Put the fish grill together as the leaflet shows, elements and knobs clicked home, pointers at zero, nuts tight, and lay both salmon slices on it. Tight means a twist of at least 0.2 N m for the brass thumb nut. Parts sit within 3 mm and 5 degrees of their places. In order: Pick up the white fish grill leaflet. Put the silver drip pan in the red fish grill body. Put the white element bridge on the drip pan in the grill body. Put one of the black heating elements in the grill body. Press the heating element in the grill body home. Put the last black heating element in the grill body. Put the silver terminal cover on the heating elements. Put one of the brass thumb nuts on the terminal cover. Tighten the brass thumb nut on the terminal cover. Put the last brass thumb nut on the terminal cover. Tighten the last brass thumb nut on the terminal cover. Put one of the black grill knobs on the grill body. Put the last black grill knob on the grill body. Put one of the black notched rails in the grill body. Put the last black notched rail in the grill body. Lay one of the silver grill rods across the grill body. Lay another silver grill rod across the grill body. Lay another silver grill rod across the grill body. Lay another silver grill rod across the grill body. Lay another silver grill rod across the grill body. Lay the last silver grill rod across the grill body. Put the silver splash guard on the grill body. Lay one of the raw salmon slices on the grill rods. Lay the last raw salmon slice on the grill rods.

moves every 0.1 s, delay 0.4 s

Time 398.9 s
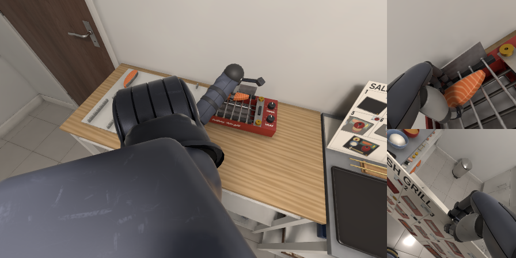C556 R619582169481598509589521460000t515539624i521554625m504550626r488547621l473550609e553507116 L550653399501600500472500404025t515483624i515429625m506457571r490460563l479461557e490629320 E573556

L500489500t500493499i500508498
L499487500
L499488500i501507499m500499499r500499499l500499499
L500492500
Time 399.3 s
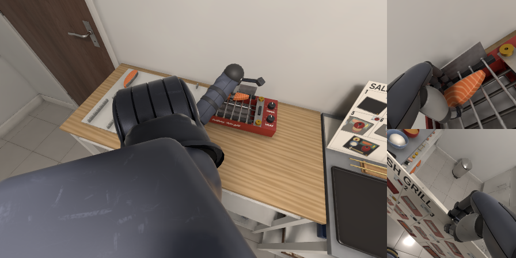C556 R619582169481598509589521460000t515539624i521554625m504550626r488547621l473550609e553507116 L550653399501600500472500404024t515482624i516429625m506457567r490460560l479461554e490629320 E573556

hold
Lt501493499r500499499
hold
L500500500
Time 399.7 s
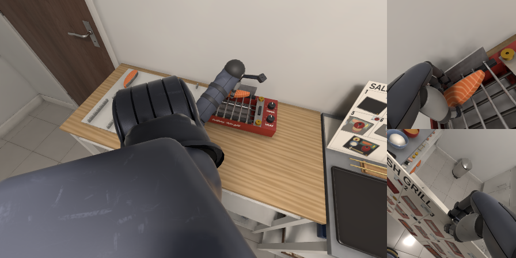C556 R619582169481598509589521460000t515539624i521554625m504550626r488547621l473550609e553507116 L550649399501600500472500404023t515481624i515431625m506456565r490459559l478459553e491628321 E573556

L499502499
L498505497500501500500
L498507497
L498508498500501501500
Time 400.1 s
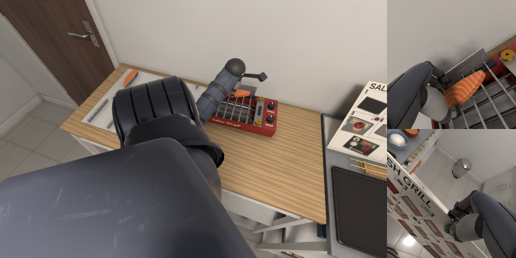C556 R619582169481598508589521460000t515539624i521554625m504550626r488547621l473550609e553507116 L550648399501600500472500404023t515481624i516431625m506456565r490458557l478459552e491628321 E573556

L499509499
L499509499t500495500i500505499
L500506500t500498500i500502500
L500502500t500501500i500499500
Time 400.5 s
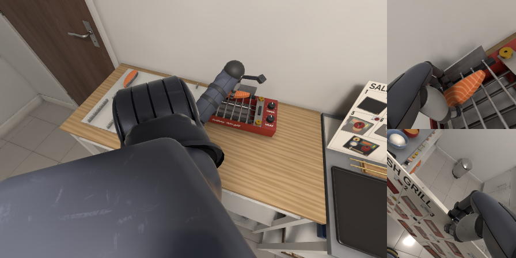C556 R619582169481598509589521460000t515539624i521554625m504550626r488547621l473550609e553507116 L550650399501600500471500404022t515480624i516431625m506456565r490458557l478459552e490628320 E573556

Lt500502500i500497500
Lt500503500i500496500
Lt500504500i500496500
Lt500506500i500492500m500501504r500501504l500500502
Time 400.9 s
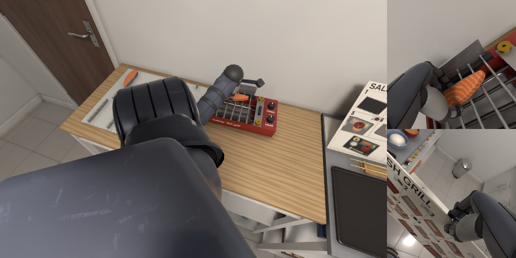C556 R619582169481598509589521460000t515539624i521554625m504550626r488547621l473550609e553507116 L549654398500600500471500404023t515481624i515431625m506456565r490458557l478459552e489629319 E573556

Lt500503500m500500506l501503503
Lm500501507l501503504
Lm500500505r500500502l500501502
Lm500500503r500500502l500500502
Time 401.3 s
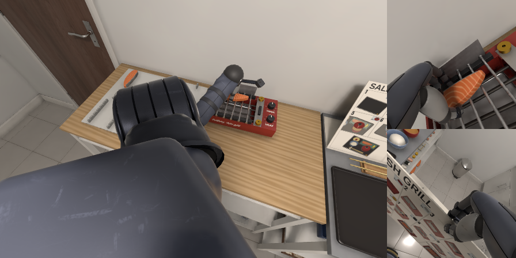C556 R619582169481598509589521460000t515539624i521554625m504550626r488547621l473550609e553507116 L549654398500600500471500404028t515484624i515427625m506456565r490458557l478459552e489629319 E573556

Lm500500502r500500502
Lr500500502l501500502
Lr500500502
L499498500t501502500i500498500r500500502l500500502
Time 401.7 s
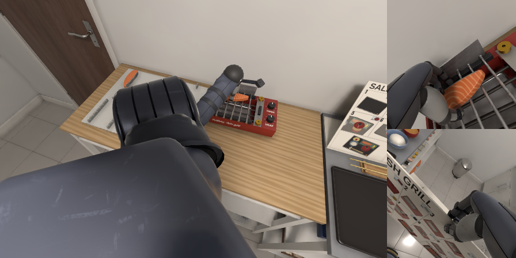C556 R619582169481598509589521460000t515539624i521554625m504550626r488547621l473550609e553507116 L549654398500600500471500404034t515487624i515420625m506457572r490459562l479461556e489629319 E573556

L499489500
L499478500t500501500i500498500r500501501
L495468501500503500500
L489464501499506500500
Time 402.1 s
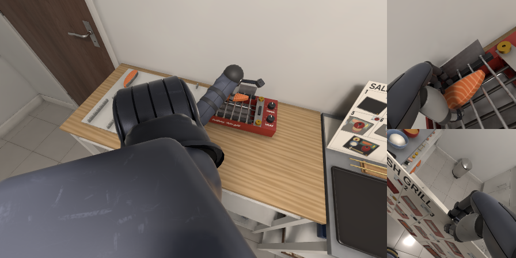C556 R619582169481598509589521460000t515539624i521554625m504550626r488547621l473550609e553507116 L549654398500600500471500404034t515487624i515420625m506457574r490459564l479461558e489629319 E573556

L480474501499511500500
L472488501500516500500
L469495501500518500500
L468497501500517500500
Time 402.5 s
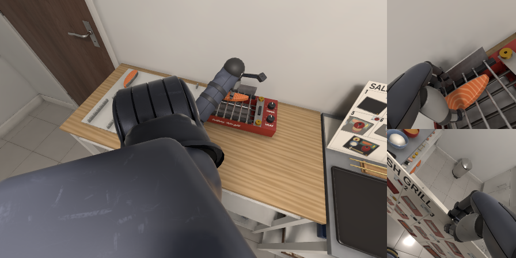C556 R619582169481598509589521460000t515539624i521554625m504550626r488547621l473550609e553507116 L549645398500600500469500405036t515489624i515418625m506457574r490460566l478461559e489628322 E573556

L469497501500517499500
L469498501500518499500
L469498502499518500500
L468498502499517500500
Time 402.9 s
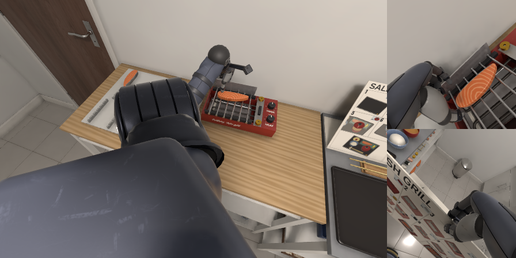C556 R619582169481598509589521460000t515539624i521554625m504550626r488547621l473550609e554507116 L538637399500600500450500414036t515489624i515418625m506457574r490460566l478461559e479625325 E573556

L468498501500517500500
L469498501500517500500
L469498501500517500500
Rt500517494m500495498r501497498 L469498501500518500500
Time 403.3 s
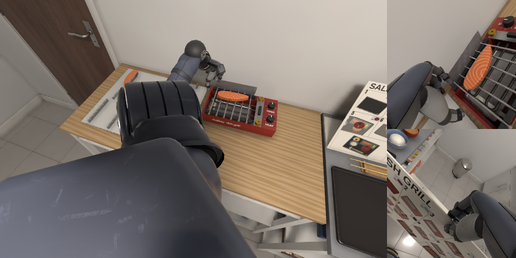C556 R619582169481598509589521460000t515539624i521554625m504550626r488547621l473550609e553507116 L524636399500600500428500430036t515489624i515418625m506457574r490460566l478461559e466622324 E573556

L469498502500518501500
L469498502500517501500
L469498501499517500500
L469498501499518500500
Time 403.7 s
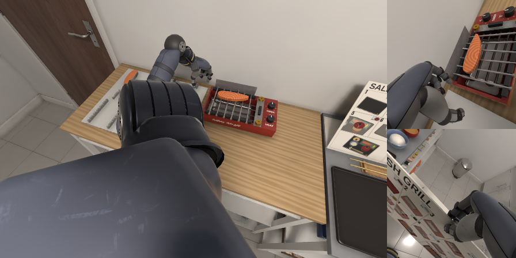C556 R619582169481598509589521460000t515539624i521554625m504550626r488547621l473550609e554507116 L510635399500600500412501452036t515489624i515418625m506457574r490460566l478461559e457617325 E573556

Rt500517493m501496498r500499499 L469498502500517500500
L471498501500516500500
L478499501500513501500
L485499501500508501500
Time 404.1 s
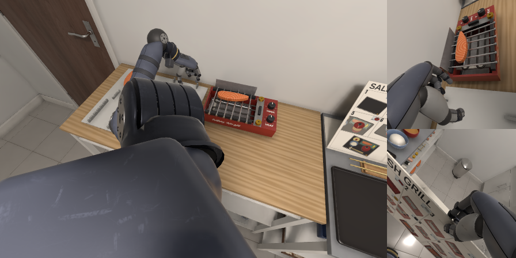C556 R619582169481598509589521460000t515539625i521554625m503550626r488546621l473550609e553507116 L497634400500600500403500477036t515489624i515418625m506457574r490460566l478461559e450612327 E573556

L492500500500504500500
hold
hold
hold
